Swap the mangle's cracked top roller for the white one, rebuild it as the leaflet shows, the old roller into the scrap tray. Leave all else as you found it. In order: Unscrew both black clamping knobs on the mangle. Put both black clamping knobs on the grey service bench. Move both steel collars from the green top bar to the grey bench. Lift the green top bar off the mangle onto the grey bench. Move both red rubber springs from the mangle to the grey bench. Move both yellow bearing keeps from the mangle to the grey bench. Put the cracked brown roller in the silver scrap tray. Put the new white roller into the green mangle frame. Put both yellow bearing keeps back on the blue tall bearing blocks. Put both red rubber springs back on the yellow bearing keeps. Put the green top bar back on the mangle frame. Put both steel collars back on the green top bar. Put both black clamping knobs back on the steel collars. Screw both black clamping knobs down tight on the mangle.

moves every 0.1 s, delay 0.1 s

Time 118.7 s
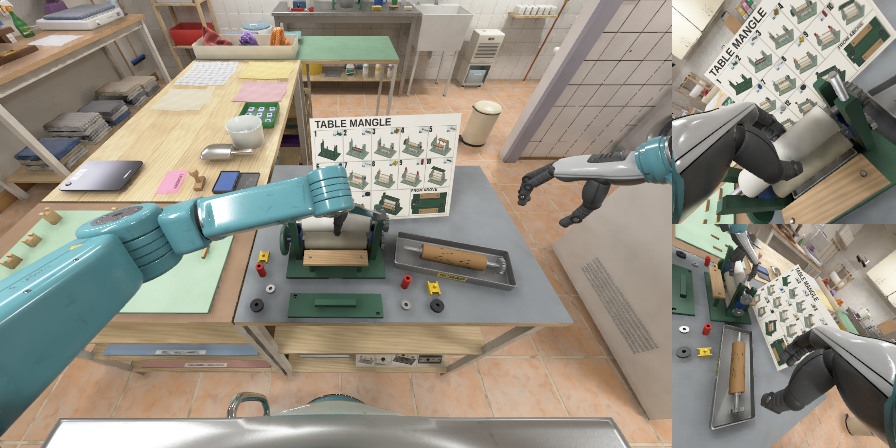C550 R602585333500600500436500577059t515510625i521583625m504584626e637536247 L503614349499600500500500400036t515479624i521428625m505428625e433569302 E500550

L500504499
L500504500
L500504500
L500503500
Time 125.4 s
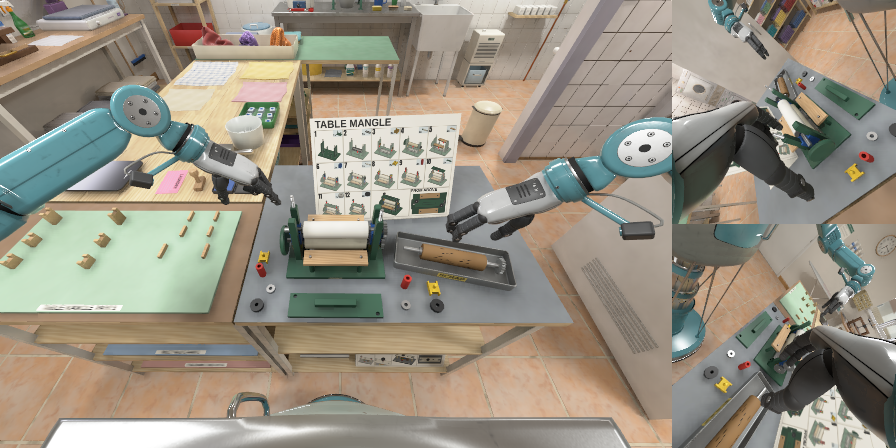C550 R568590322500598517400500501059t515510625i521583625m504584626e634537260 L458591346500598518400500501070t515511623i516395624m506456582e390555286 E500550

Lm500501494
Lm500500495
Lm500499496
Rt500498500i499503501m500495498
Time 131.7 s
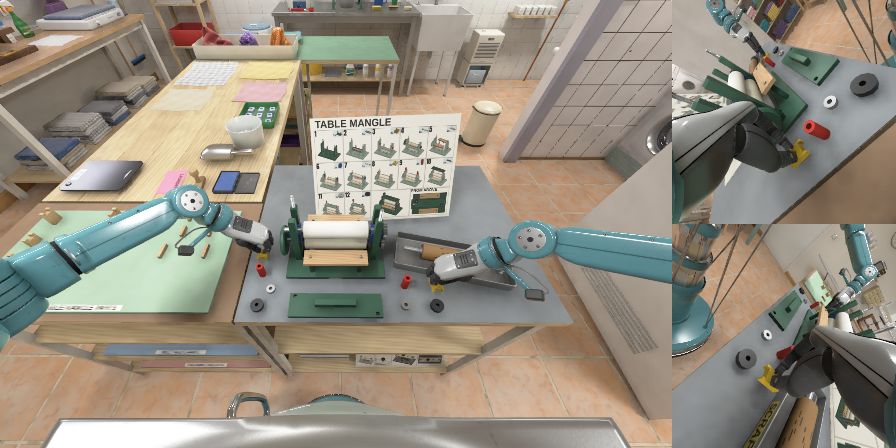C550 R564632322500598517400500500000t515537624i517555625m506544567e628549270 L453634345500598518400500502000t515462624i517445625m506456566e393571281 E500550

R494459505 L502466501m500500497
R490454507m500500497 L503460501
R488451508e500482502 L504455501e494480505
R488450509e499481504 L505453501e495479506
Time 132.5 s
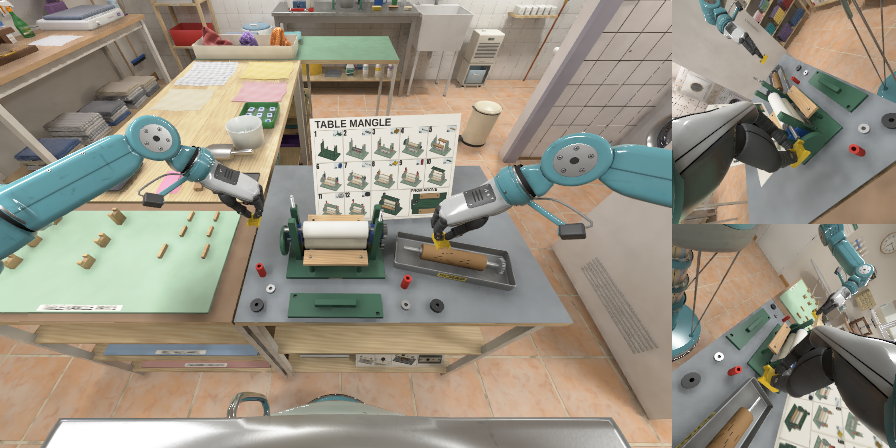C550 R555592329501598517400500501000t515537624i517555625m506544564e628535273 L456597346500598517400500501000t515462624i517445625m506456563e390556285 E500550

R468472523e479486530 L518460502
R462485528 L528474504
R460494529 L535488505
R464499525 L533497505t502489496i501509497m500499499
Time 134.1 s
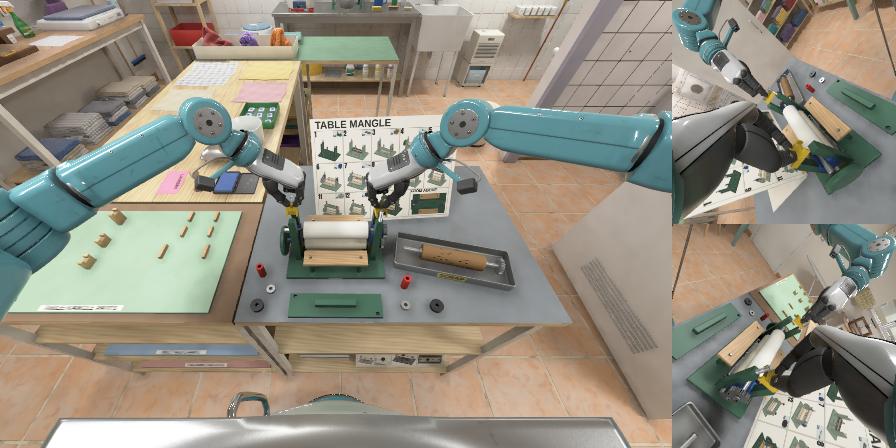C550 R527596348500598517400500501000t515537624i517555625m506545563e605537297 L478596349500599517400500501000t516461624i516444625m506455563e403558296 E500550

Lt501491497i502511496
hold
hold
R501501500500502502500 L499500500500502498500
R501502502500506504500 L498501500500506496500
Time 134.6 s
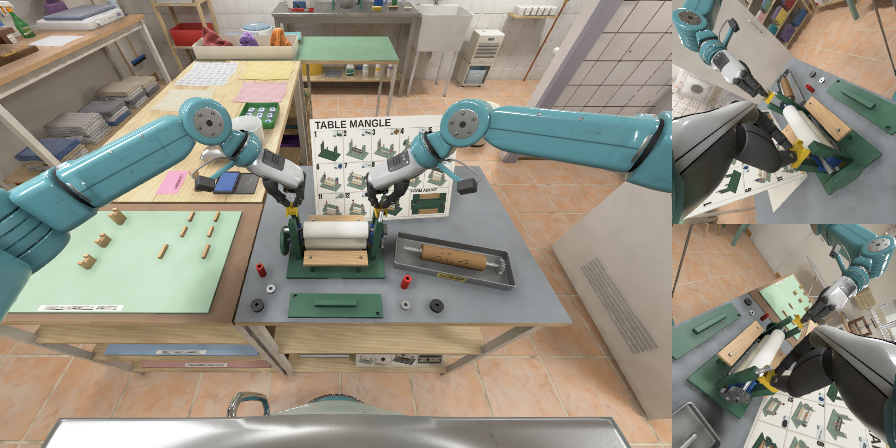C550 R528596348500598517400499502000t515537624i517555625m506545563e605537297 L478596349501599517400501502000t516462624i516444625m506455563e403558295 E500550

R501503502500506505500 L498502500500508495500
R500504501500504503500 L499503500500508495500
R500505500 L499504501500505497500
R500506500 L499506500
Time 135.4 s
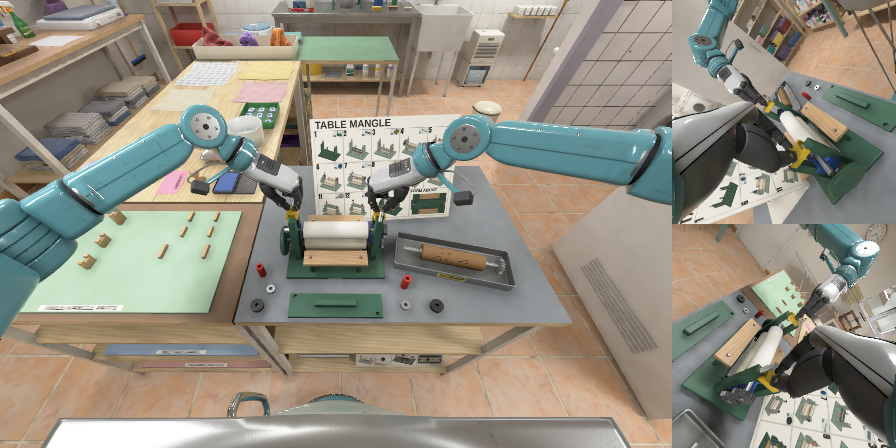C550 R528600349496598517400495508000t515537624i517555625m506545563e607540296 L477599349510598517401507513000t516462624i516444625m506455563e403561295 E500550

R500505500 L500506500
R500506500 L500506500
R500506500e499499501 L500506500
R500506500t503511497i501491497 L500506500e498500500
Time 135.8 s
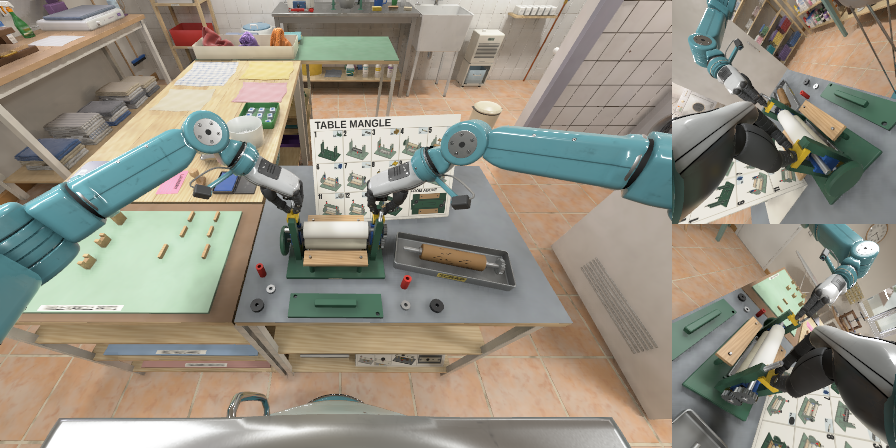C550 R527602349496598517400495508000t515537624i517555625m506545563e606540296 L477602349509598517401507513000t516462624i516444625m506455563e404562294 E500550

R500505500 L500506500
R500505500 L499505500
R500505500 L500505500
R500505500 L500505500
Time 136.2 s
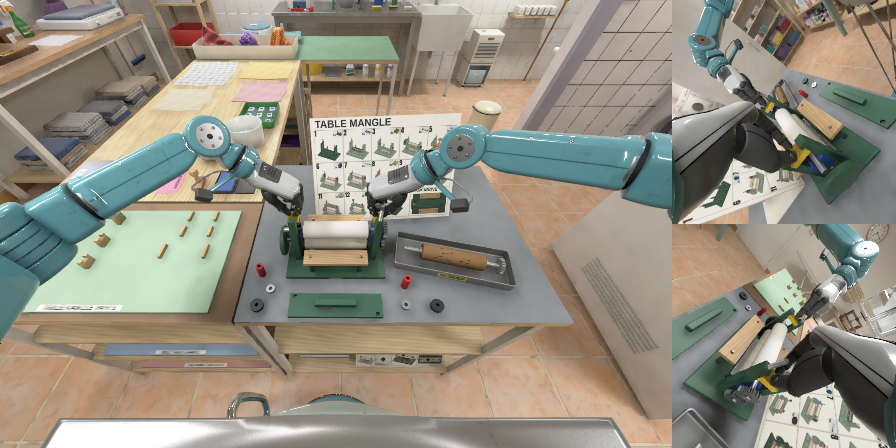C550 R527604349496598517400495508000t516538624i516555626m506545563e606541296 L477604349509598517401507513000t516462624i516444625m506455563e403562294 E500550

R500506500 L500506500
R500506500 L500506500
R500505500 L500505500
R500505500 L500505500
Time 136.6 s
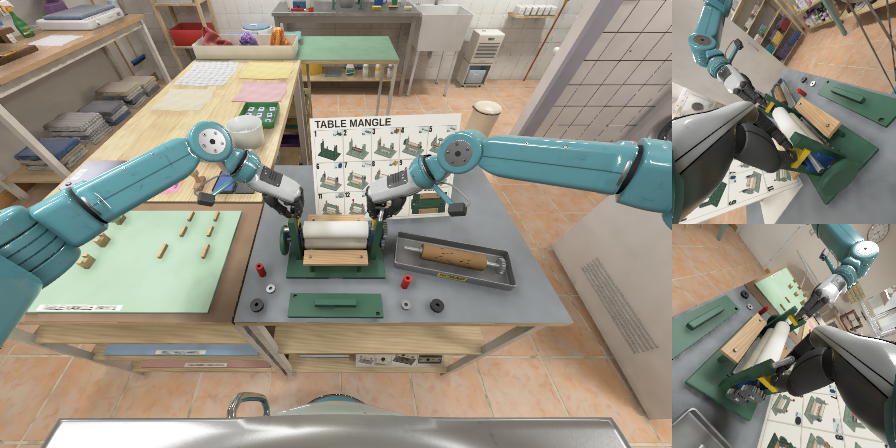C550 R528606349496598517400495508000t516538624i516555626m506545563e606542296 L477606349509598517401507513000t516462624i516444625m506455563e404563294 E500550

R500506500 L500506500
R500506500 L500506500
R500505500 L500505500
R500505500 L500505500
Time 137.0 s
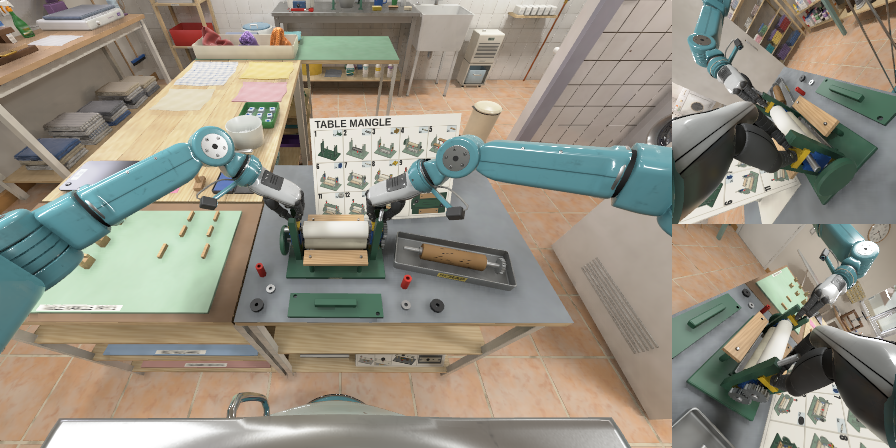C550 R528609348496598517400495508000t516538624i516555626m506545563e606543296 L477608349509598517401507513000t516462624i516444625m506455563e404564293 E500550

R499506500 L500506500
R499506500t501509497i501489496 L500506500
R500505500 L500505500
R500504500 L500504500
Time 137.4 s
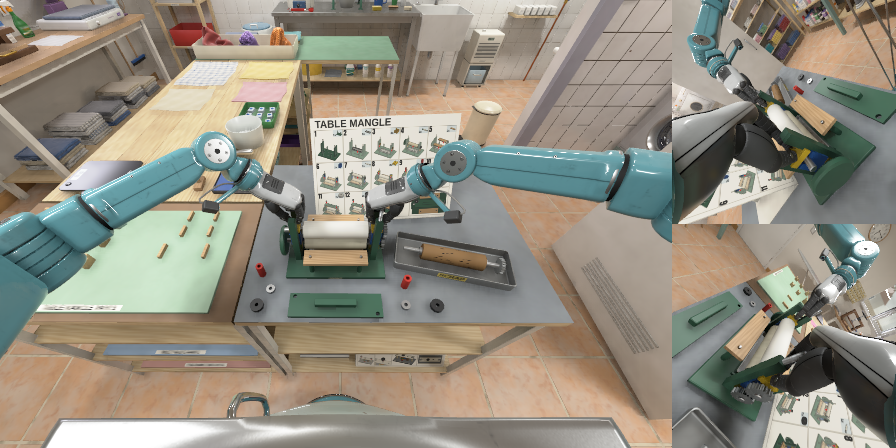C550 R527611349496598517400495508000t516538624i516555626m506545563e605545296 L477611349509598517401507513000t516462624i516444625m506455563e404565293 E500550

R500503500 L500503500
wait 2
Rt501505498i501495498 Lt500495499i501506498
Rt500499500i500499500 Lt500499500i500500501
Ri500501500 Lt500501500i500499500
R500501500t500499500i500502500 Lt500501500i500498500
Rt500498500i500502500 Lt500502500i500498499
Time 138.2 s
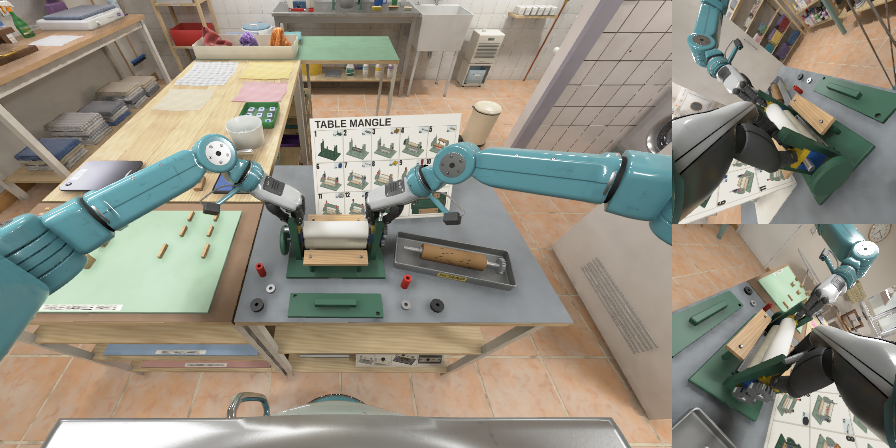C550 R527612349496598517400495508000t515536624i516556626m506545563e605545297 L477611349509598517401507513000t515463624i516442626m506455563e404566293 E500550

Rt500497500i499503500 Lt500503500i499497500
Rt500495500i499506500m500498503 Lt500505500i499496500m500501504
Rm500499503
Rt500495500m500499508 Lm500501508
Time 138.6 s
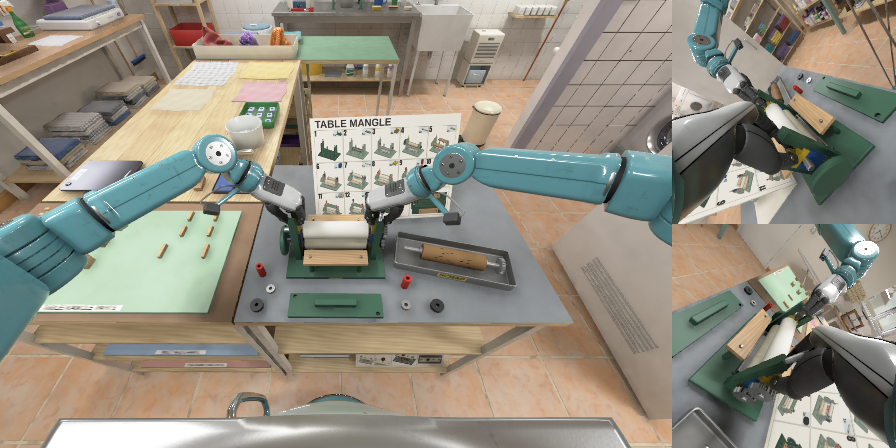C550 R527612348496598517400495508004t515533624i516560626m506544564e605545297 L477612349509598517401507513005t515467624i516439626m507456564e404566293 E500550

Rm500500505 Lm500500505
R501497500t500495501 L500496500t500501500m500500504
R501490500t499495501m500500502 L500490500m500500502
R500479500m500500502e502487500 L500479500m500500502
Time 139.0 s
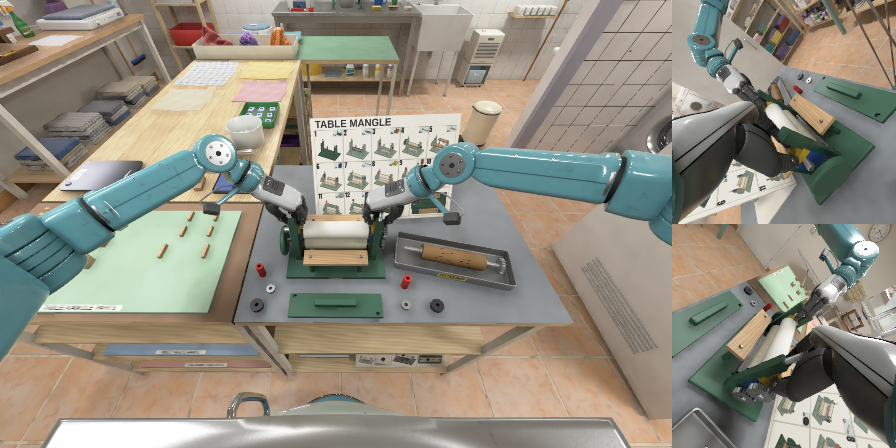C550 R528611348496598517400495508008t516531624i515563626m506544570e605544296 L477610349509598517401507513007t515469624i515437626m507456571e404565293 E500550

R499466500t499500500m500500502e503480499 L500467500m500500502
R500460501t500502500m500500502e504479498 L499462500m500500502
R500462500m500500502e503482498 L500463501
R500469500m500500502e501486499 L500468500m500500502
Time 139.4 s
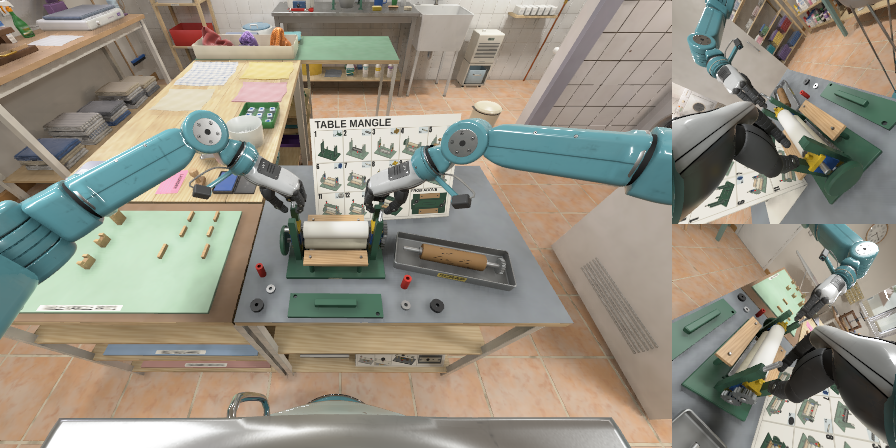C550 R527597349496598518400495508009t515529625i515563626m507543572e607536296 L477597349509598517401507513007t515469624i515437626m507456573e403559295 E500550

R500474499t500501500m500500502e502488498 L500473500
R507483491500499500500e509492493 L492483495
R517493479500498499500e521495483 L480492486500498501500
R527501467e528497475 L468500477500497501500
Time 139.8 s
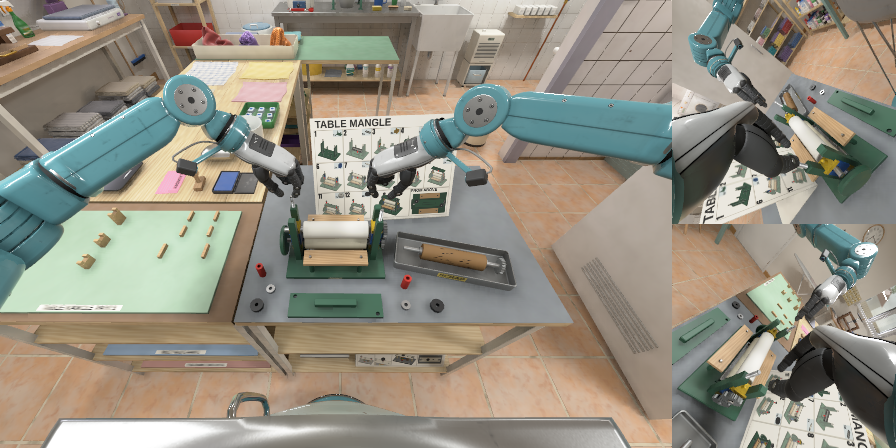C550 R530587346496598518400495507008t515531625i515563626m507543574e611532292 L475587348509598517401507513007t515469624i515437626m507456574e399555293 E500550

R532506460500498499500e534501467 L461507471500497502500
R530516461499498498500 L462518472499496502500
R525532469499497498500 L470534478499496503500e475506470
R517544479499497498500 L480545487500496503500e485508477
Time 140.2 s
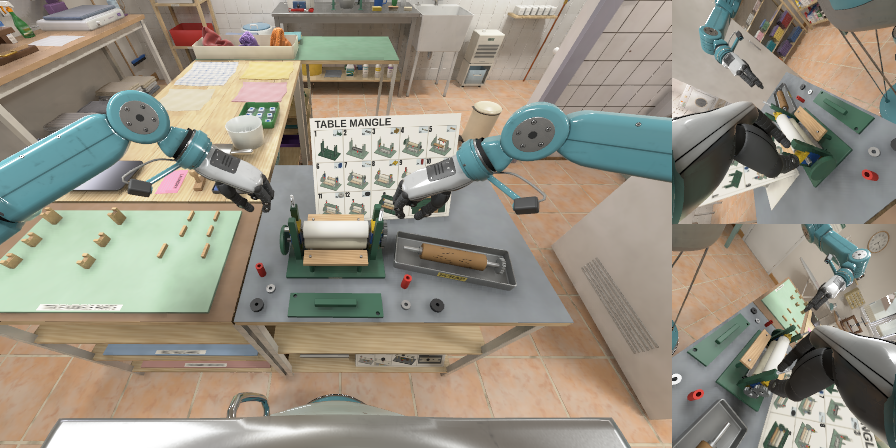C550 R542592330498598518400497505008t515531625i515563626m507543574e623534280 L459592337505598517400504507007t515469624i515437626m507456574e385556280 E500550

R511552487 L489552492499496502500e493513484
R506554492500498498500 L493554495499496502500
R504554494500498498500 L495553497500497502500
R503548495 L497546497
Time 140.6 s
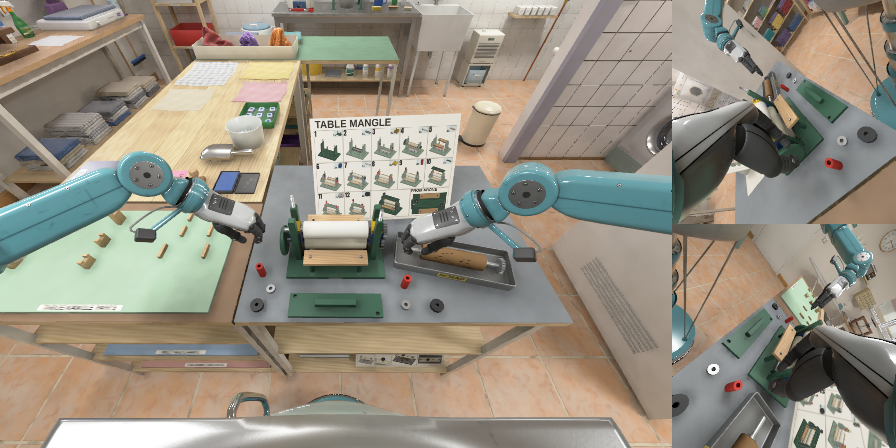C550 R546614325500598517400500501008t515531625i515563626m507543574e623543279 L454614333501599517400501501007t515469624i515437626m507456574e384563275 E500550

R502537498500499500500 L499535498
R501525499 L500524499
R500515500 L500515500
R500507500 L500508500
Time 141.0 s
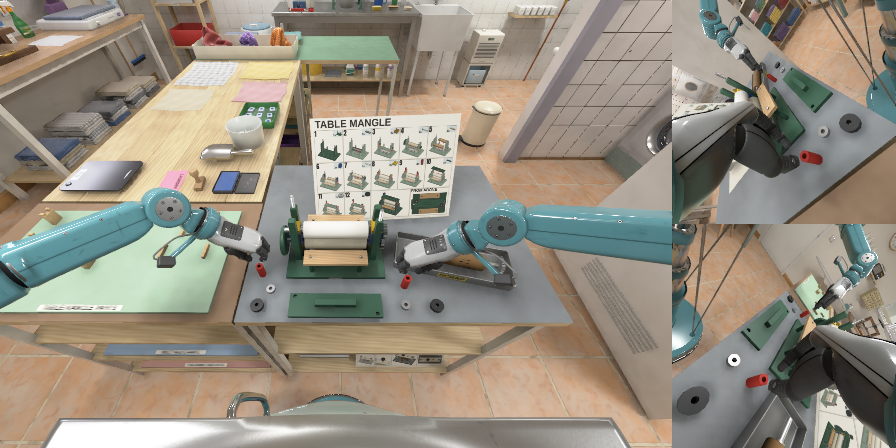C550 R547628324500599517400500500008t515531625i515563626m507543574e622549280 L454628333500599517400500501007t515469624i515437626m507456574e385568274 E500550

hold
R500501500
hold
hold
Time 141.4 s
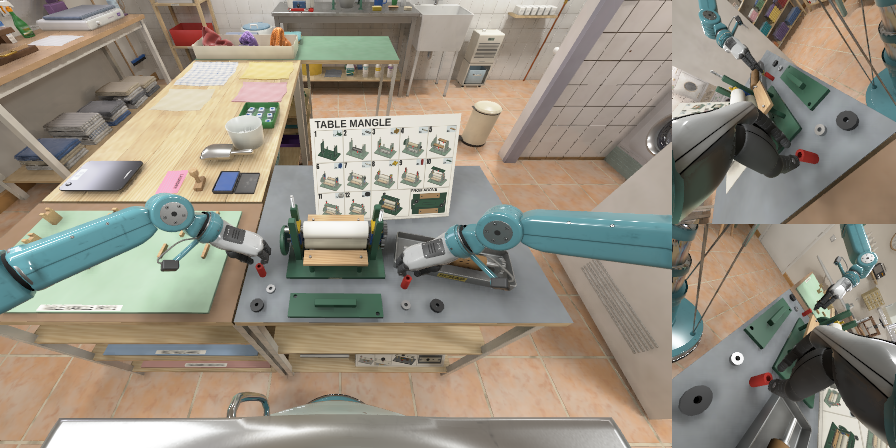C550 R547630324500599517400500500008t515531625i515563626m507543574e621549280 L454629333500599517400500501007t515469624i515437626m507456574e386568274 E500550

hold
Rt500495500i500505500 Lt500505500i500495500
Rt500492500i500508500 Lt500509500i500491500
hold
hold
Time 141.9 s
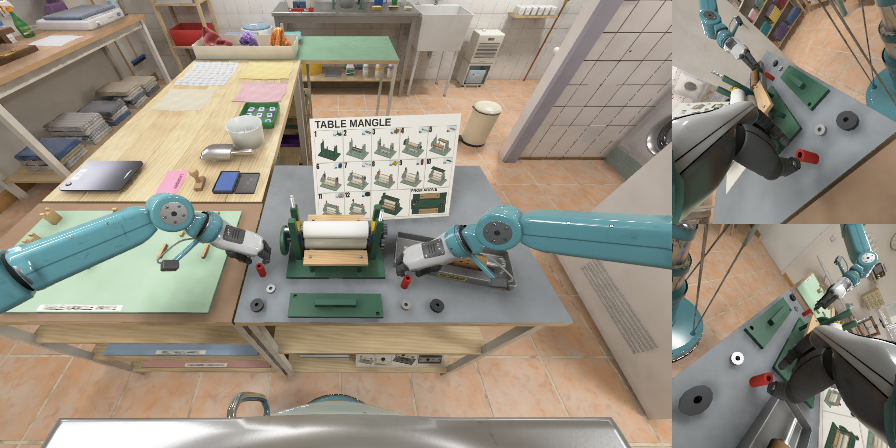C550 R547630324500599517400500500017t515524625i515569626m507543574e621549280 L454629333500599517400500501018t515476624i515430626m507456575e386568274 E500550

hold
hold
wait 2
R500502500 L500503500
R500506500 L500507500500499500500
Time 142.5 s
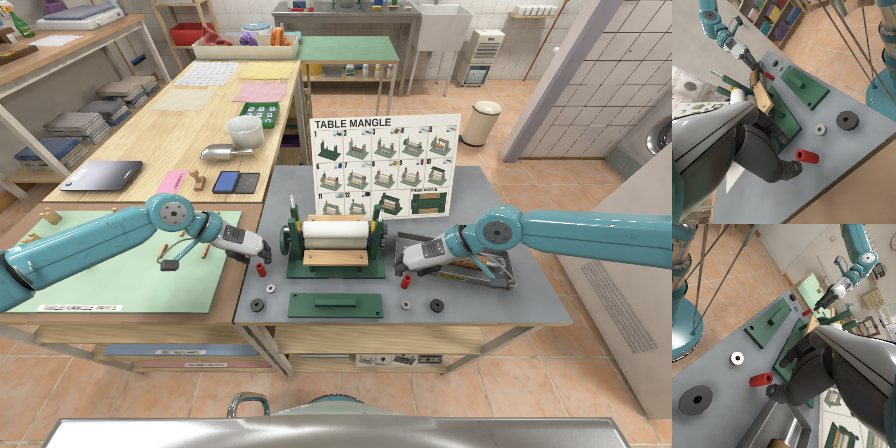C550 R547630324500599517400500500019t515523624i515571626m507543574e621550280 L454630333500599517400500501020t515478624i515429626m507456575e386568274 E500550

R500511500 L500512500
R499515500 L500515500
R500514500500501500500e496504504 L501514501
R500510500 L501510501501500501500
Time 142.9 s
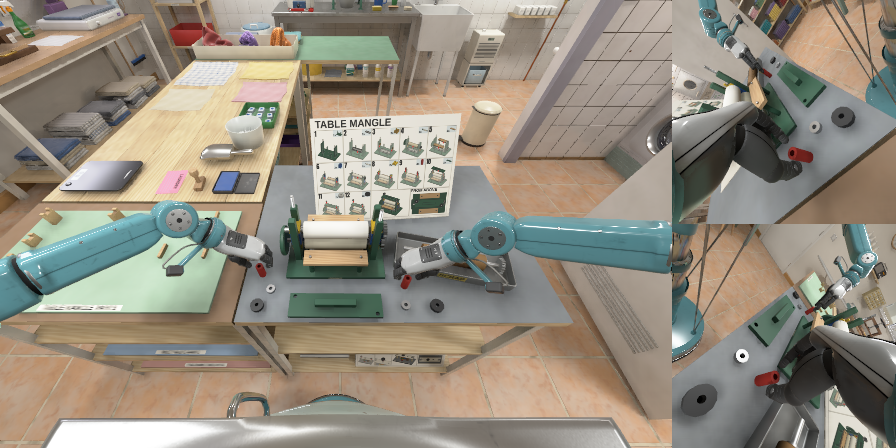C550 R547635324500599517400500500019t515523624i515571626m507543574e620552282 L454635333500599517400500500020t515478624i515429626m507456575e387570274 E500550

R500505501 L500506500
R500502500 L500502499500500500500
hold
hold
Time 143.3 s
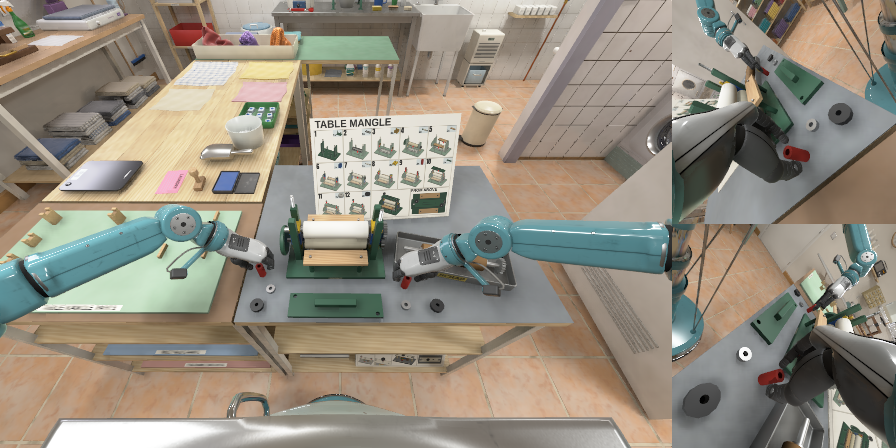C550 R547636324500599517400500501019t515523624i515571626m507543574e620552282 L454637333500598517400500500020t515478624i515429626m507456575e387571274 E500550

hold
Rt500507500i500494500 Lt500495500i500506500
hold
Ri500494500 Lt500495500i500506500
Rt500505500i500494500 Lt500496500i500506500
Rt500504500i500494500 Lt500496500i500506500
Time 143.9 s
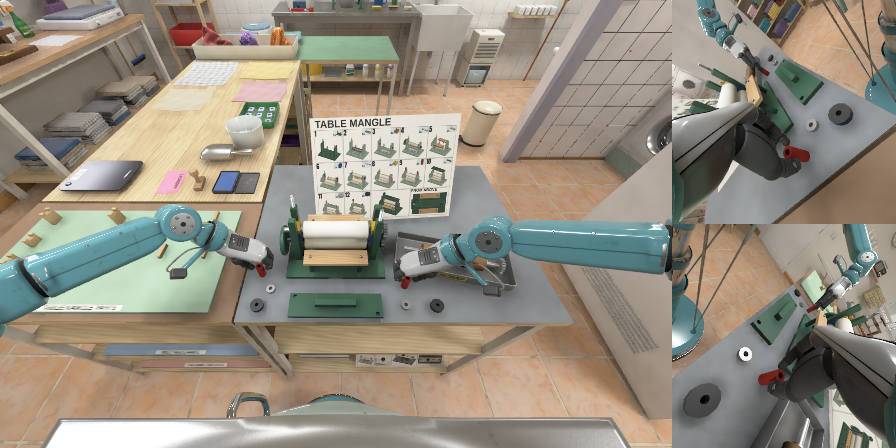C550 R547636324500599517400500501010t515529625i515565626m507543574e620552282 L454637333500598517400500500013t515473624i515435626m507456575e387571274 E500550

Rt500504500i500494500 Lt500496500i500506500
Rt500501499i500497499 Lt500496500i501507500
Rt501505498i501494498m500500499 Lt500499500i500504499
Rt501509497i502491497m500500497 Lt500495498i501507497m500500498
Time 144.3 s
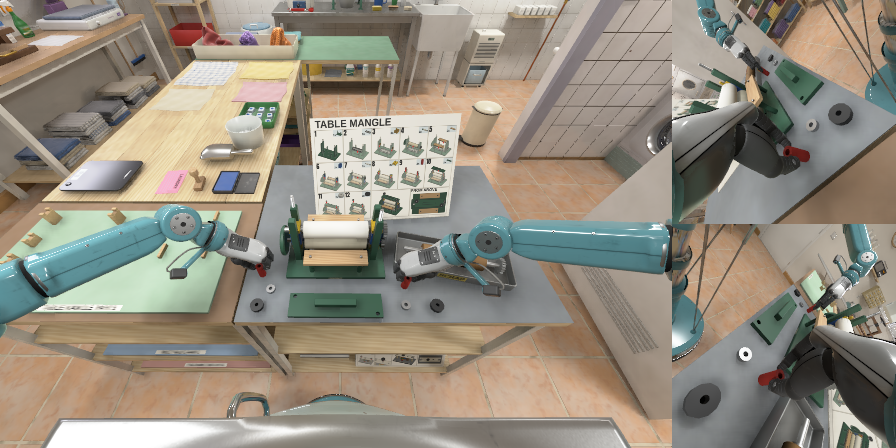C550 R547636324500599517400500501007t515531625i515561626m507543574e620552282 L454636333500598517400500500008t515470625i516440627m507456575e387571274 E500550

Rt501512497i502490497 Lt501490497i502510496m500500497
Rm500500497 Lt501488497
Rm500500497 Lt501488497i501509497m500500497
R500497500i501490497m500500497 L500497500t501492498i501506498m500500497
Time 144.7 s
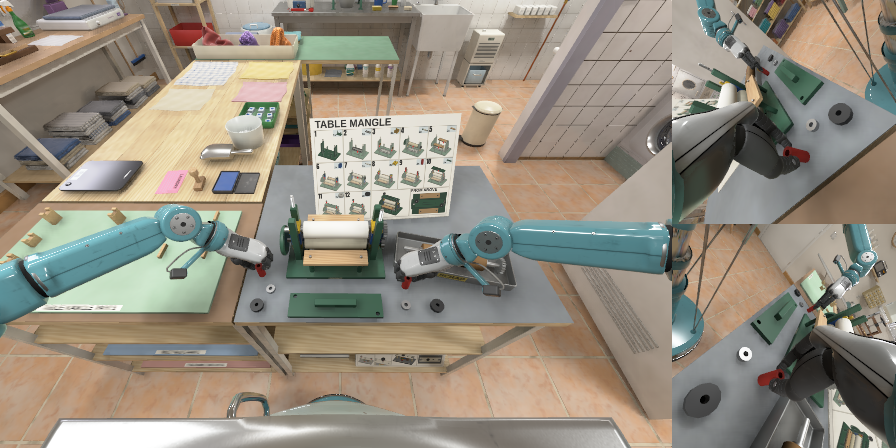C550 R547636324500599517400500501005t515532624i516560626m507544571e620552282 L454637333500598517400500500006t515470624i516441625m507456572e387571274 E500550

R500491500m500500497 L500491500t500496499i500504499m500500497
R500483501 L500483500t501496499m500500497
R500476501m500500497 L500477500m500500497
R500469505 L501469502e494485503
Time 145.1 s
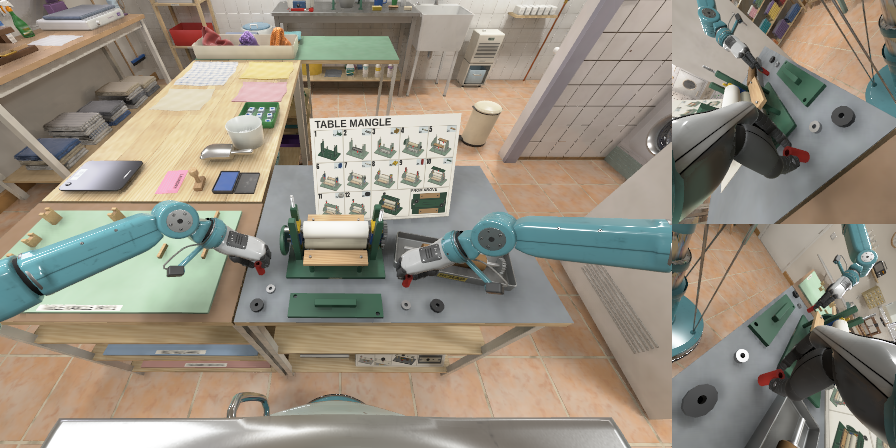C550 R547631324500598517400500501005t515532624i516561626m507544568e621549281 L454632333500598517400500500007t515470624i516440626m507456568e386568274 E500550

R500462513 L502462503e495482505
R500458521m500500497 L503455505
R500455527 L504450506
R500455529e493484510 L504449506
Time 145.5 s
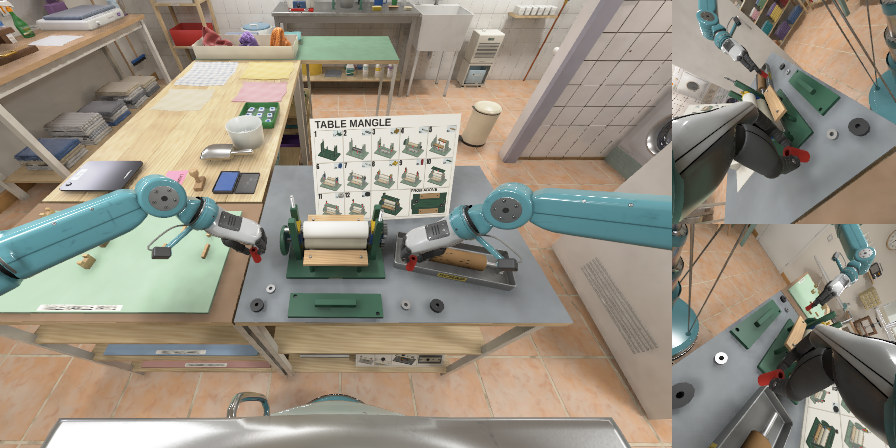C550 R547615331500598517400500501005t515532624i516561626m507544565e621543282 L455615334500598518400500500007t516470624i516440626m507456567e384561276 E500550

R499455529t502510497m500501498e491482512 L504448507
R496455529e489482513 L511452510
R492456529e485484516 L521460515
R482467524e480486519 L531474520t500495499
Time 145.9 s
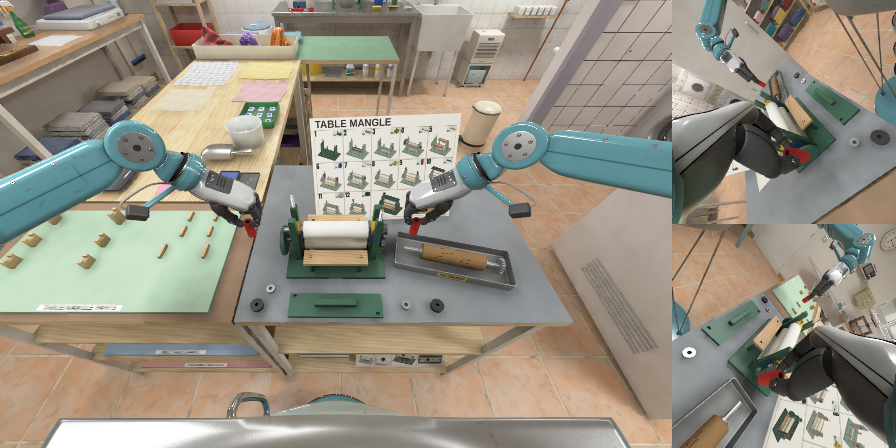C550 R546596343500599517400500501005t515532624i516561626m507545562e617535287 L459594338500598517400500500007t516470624i516440626m507456567e388555283 E500550

R467485515 L537492522
R460498507 L536502520
R466504502 L528506515t500494498i501506498
R477504500 L519504510t500492498i501507498m500500498
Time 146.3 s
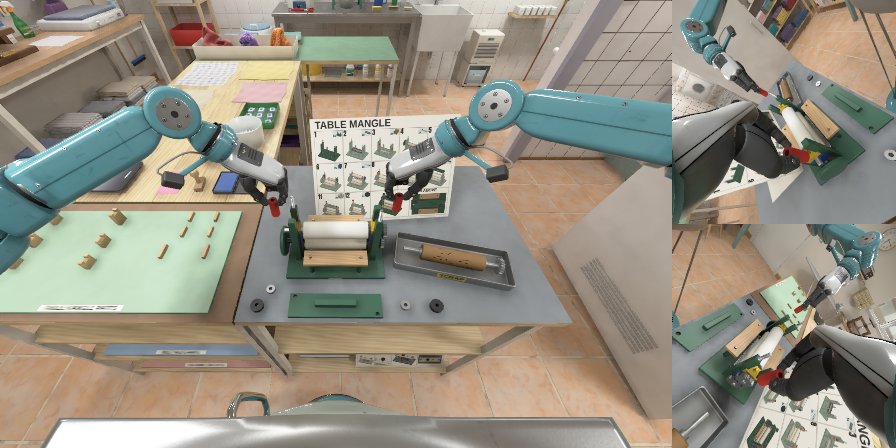C550 R532590349500599517400500500005t515532624i516561626m507545562e607534296 L473591346500599517400500500007t515470624i516440626m507456567e400555294 E500550

R487503499 L512502506t500494498i501506498
R493501499 L507501503t501495499i501504499
Lm500500501
hold
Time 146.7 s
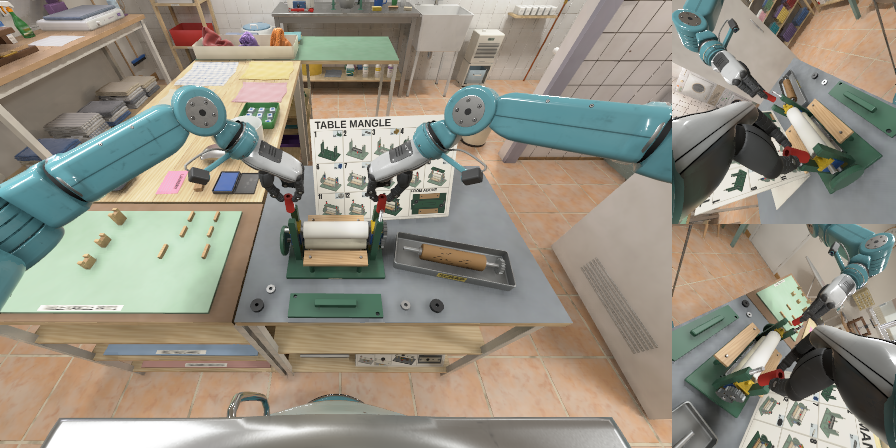C550 R527591348500599517400500501005t515532624i516561626m507545562e604534297 L478591349500599517400500500007t515470624i516441626m507456565e403556296 E500550

hold
hold
hold
R500502501 L500501501
R500504501 L501503501
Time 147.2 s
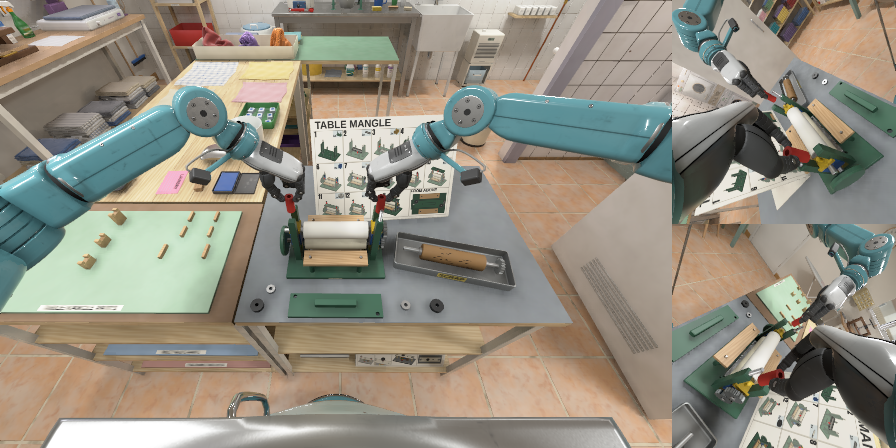C550 R527592349500599517400500501005t515532624i516561626m507545562e605534297 L478592349500598517400500500007t515470624i516440626m507456566e403556296 E500550

R500505501 L502505500
R500505501 L502505500
R500505501 L501505500
R500505500 L500506500
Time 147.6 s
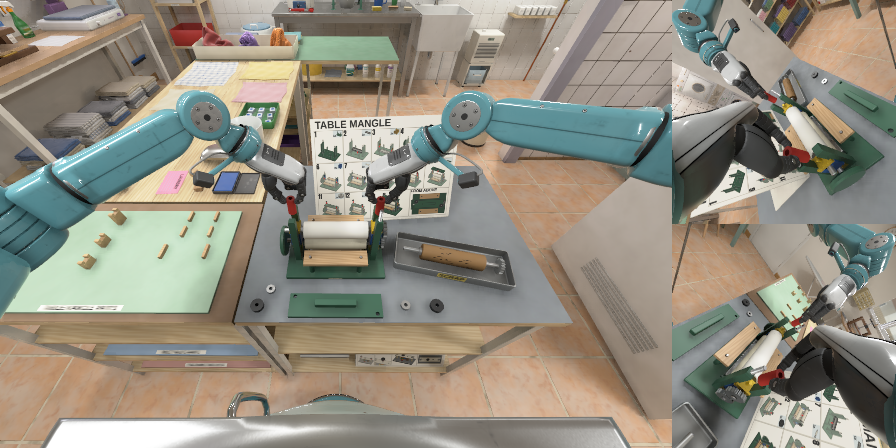C550 R527594349500599517400500501005t515532624i516561626m507545562e604536298 L478594349500599517400500500007t515470624i516440626m507456566e403557296 E500550

R500505500 L500506500
R500506500 L500505500
R500506500 L500505500
R500506500e500499500 L500506500
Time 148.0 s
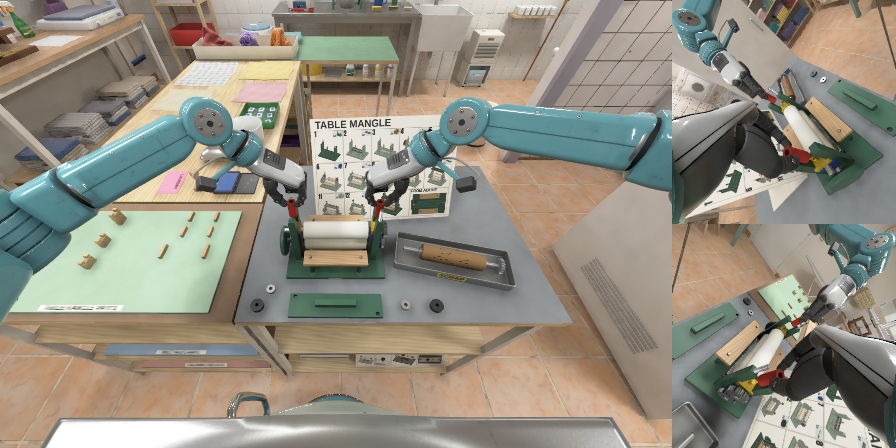C550 R527596349500599517400500501005t515532624i516561626m507545562e604537298 L478596349500598517400500500007t515470624i516440626m507456566e403558296 E500550

R500505500 L500506500
R500505500 L500506500
R500505500 L500505500
R500506500 L500506500
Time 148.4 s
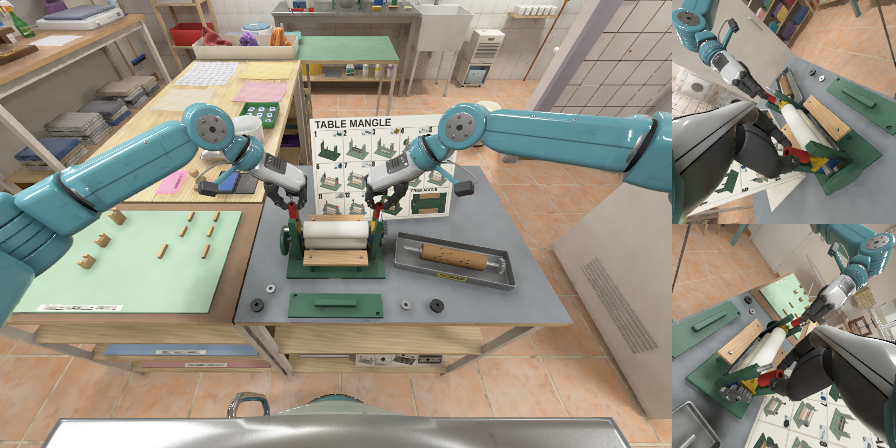C550 R527598349500599517400500501005t515532624i516561626m507545562e604537298 L478598349500598517400500500007t515470624i516440626m507456566e403559295 E500550

R500506500 L500506500
R500506500 L500506500
R500505500 L500505500
R500505500 L500505500
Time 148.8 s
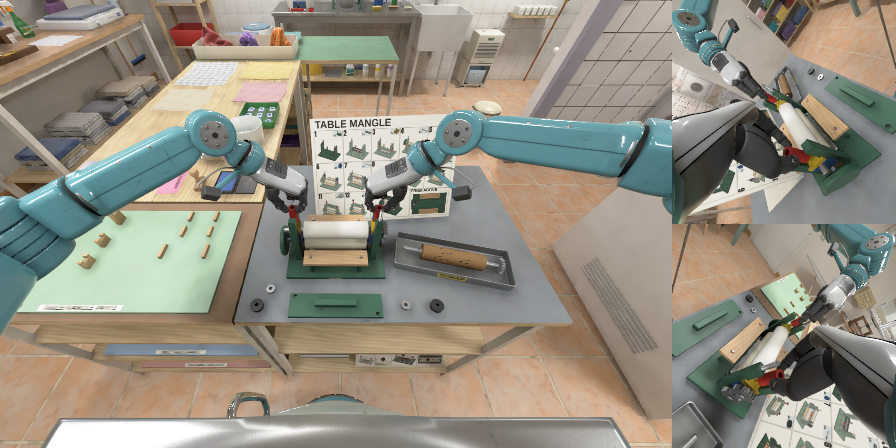C550 R527601349500599517400500501005t515532624i516561626m507545562e604538298 L478601349500598517400500500007t515470624i516440626m507456566e403560295 E500550

R500506500 L500506500
R500506500 L500506500
R500506500 L500505501
R500505500 L500505501
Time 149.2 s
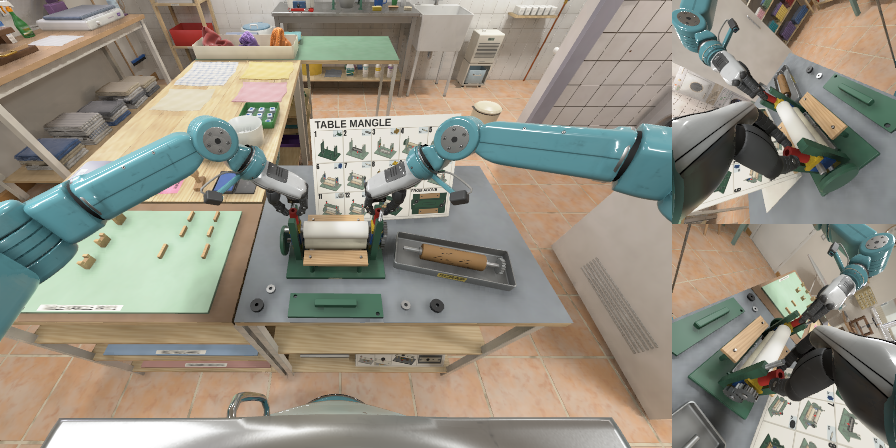C550 R527603349500599517400500501005t515532624i516561626m507545562e603540298 L478603349500598517400500500007t515470624i516440626m507456566e404561295 E500550

R500505500 L500506500
R500504500 L500505499
R500503500 L500503500
hold
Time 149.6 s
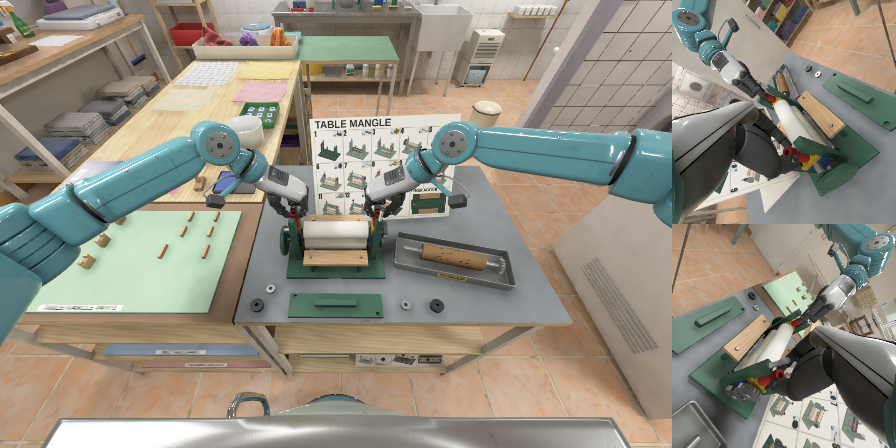C550 R527605349500599517400500501005t515532624i516561626m507545562e603540298 L478605349500598517400500500007t515470624i516440626m507456566e404562294 E500550

L500501500
Li500505499
Lt501494499i500506498
Rt500507498i501492497 Lt501495499i501505499
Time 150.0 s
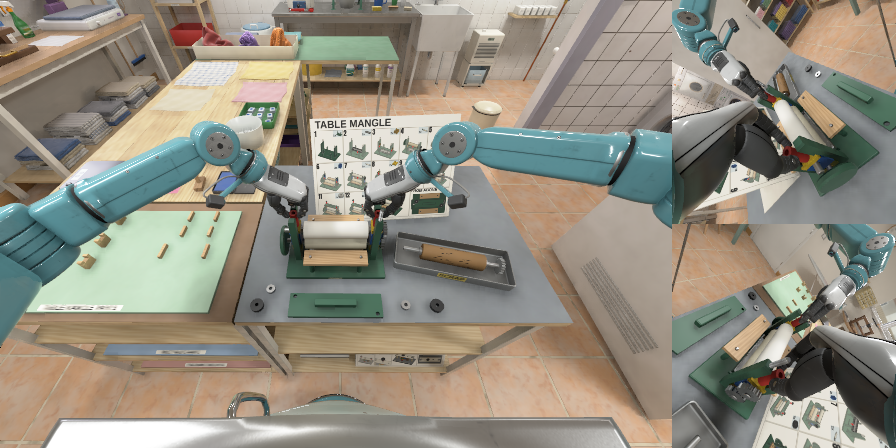C550 R527605349500599517400500501005t515532624i516561626m507545562e603540298 L478605349500598517400500500007t515470624i516440626m507456566e404562294 E500550

Rt500502499i500497499 Lt500498500i500502500
Rt500499500i500501500 Lt500501500i500499500
Ri500502500 Li500498500
Rt501499500i500502500 Lt500502500i500498500
Rt501498500i500503500 Lt500502500i500497500
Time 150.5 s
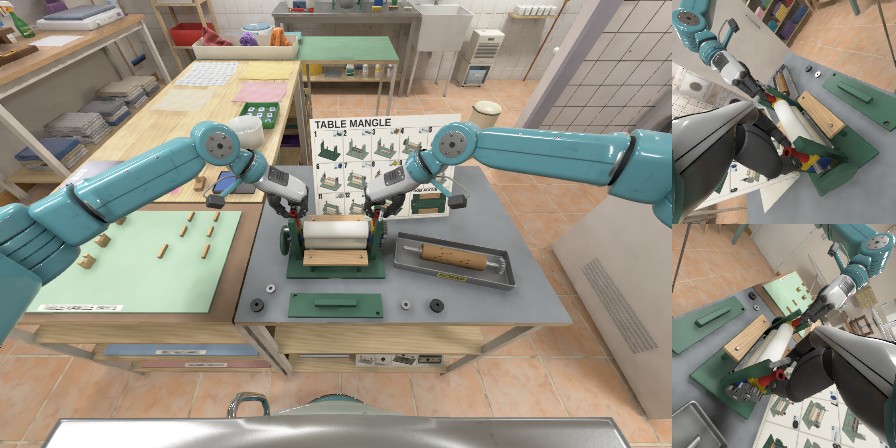C550 R527605349500599517400500501008t515530624i516562625m507545562e603541298 L478605349500598517400500500009t515471624i516439626m507456566e404562294 E500550

Rt500494500i499507500m500500502 Lt500506500i500493500m500500501
Rt500493500i500508500 L500500500t500506500i500491500m500500502
R500500500m500500507 Lt500504500m499499504
Ri500502500 Lt500501500m499500506
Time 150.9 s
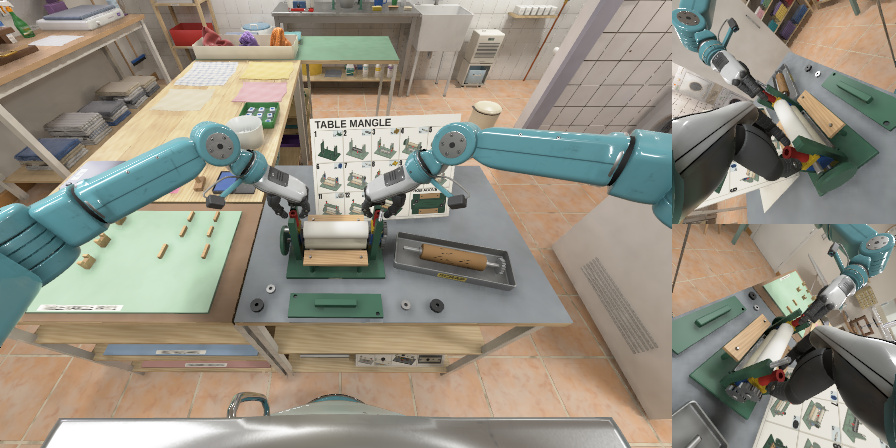C550 R527605349500599517400500501017t515525624i515569625m507545564e603541298 L478605349500598517400500500018t515477624i516432626m507456568e404562294 E500550

Rm499500506
Rm499499505 Li499500499m500501504
R500499500m500500502
R500494500m500500502 L500497500e498495501
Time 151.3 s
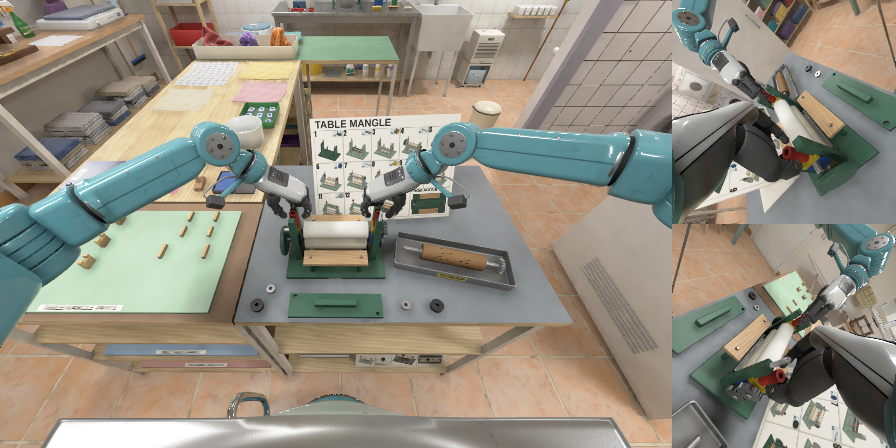C550 R527605349500599517400500501019t515523624i515570625m506544572e603541298 L478605349500598517400500500019t515477624i515429625m506456573e404562294 E500550

R500486500m500500502 L500494500
R500475500 L500488500
R500467500e503482498 L500482500
R500470500m500500501e502482498 L500477500
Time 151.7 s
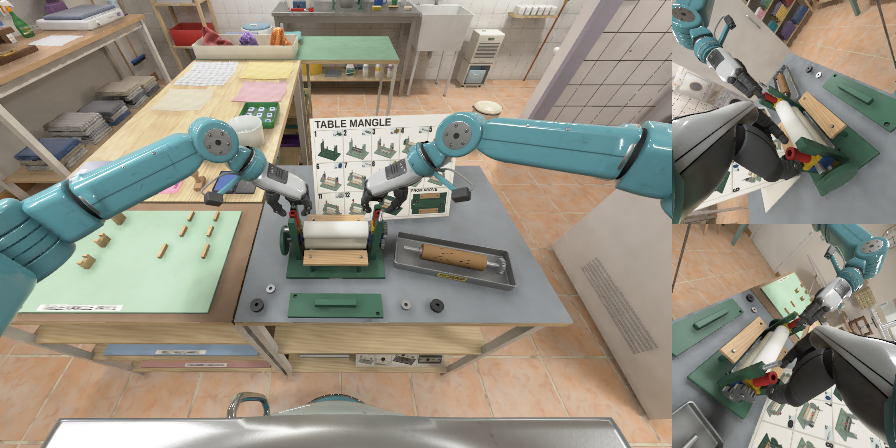C550 R527597349500598517400500501019t515523624i515570625m506544573e604536297 L478601349500598517400500500019t515477624i515429625m506457574e403559295 E500550

R500476499500501500500 L500475500
R497483496500506501500 L500474500
R494489491499512501500 L499475499
R490495485498520501500 L492479495499501500500
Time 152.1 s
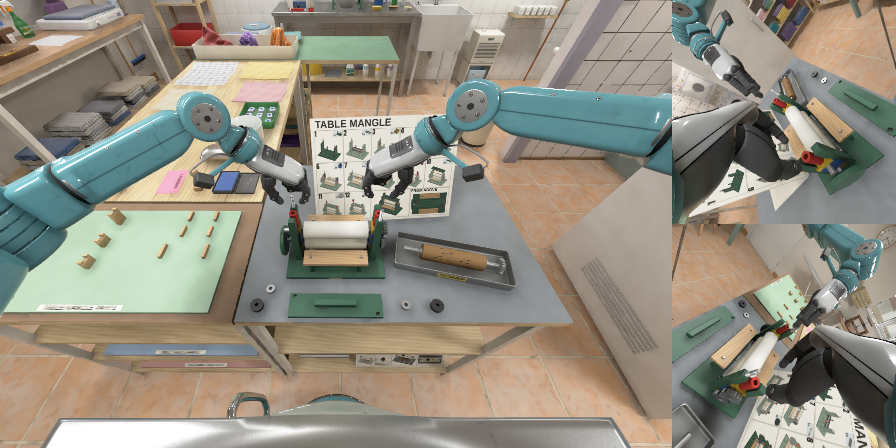C550 R526588348500599517400499507019t515523624i515570625m506544574e606530296 L478591349500598518400500500019t515477624i515429625m506457574e403555296 E500550

R487500481497525502500 L484486490498501500500
R485502479497527503500 L477495486496500500500
R485503479497528503500 L474502483496500500500
R486503479497528503500 L472507482495500500500
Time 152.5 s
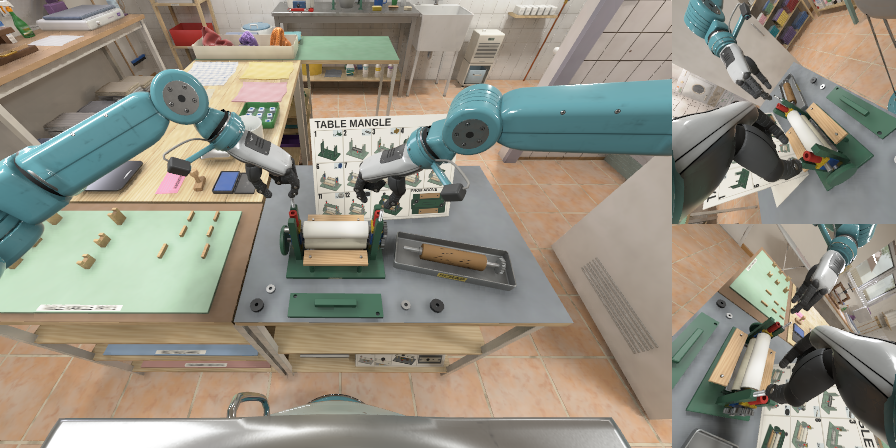C550 R521588340503599513409498541019t515523624i515570625m506544574e605522295 L471586344500599514400500500019t515477624i515429625m506457574e396553292 E500550

R486503479497528503500 L471507482495500500500
R485502479498529503500 L471507481495500500500
R485502480498529503500e478502513 L471506481496500500500
R485502480498529503500e472501515 L472506482496500500500
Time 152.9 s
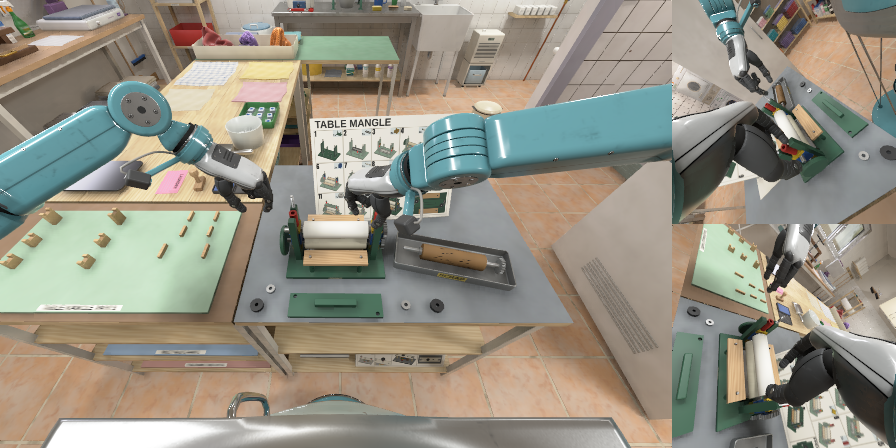C550 R515589330504600508434496575019t515523624i515570625m506544574e599523299 L459589336500600508400500500019t515477624i515429625m506457574e387554283 E500550

R485503479497529503500e468502516 L474506484496500500500
R486503479497529502500e464502516 L479505487496500500500
R486503479497529502500e460503515 L484505490497500500500
R488502481498526502500e464502512 L488503493498501500500
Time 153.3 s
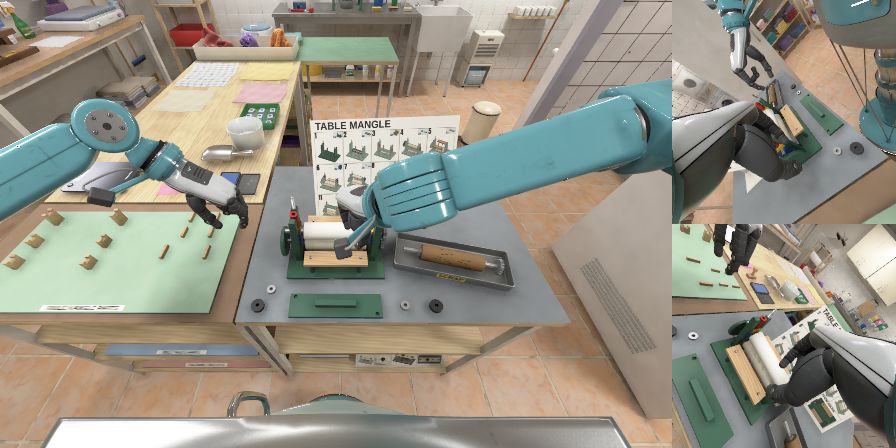C550 R509591322502600503470498595019t515523624i515570625m506544574e584525306 L449592330500600503400500500019t515477624i515429625m506457574e381554276 E500550

R490502484498521502500 L491502494498500500500
R493501489499515501500 L494500496
R495501493499510500500 L496500497499500501500
hold
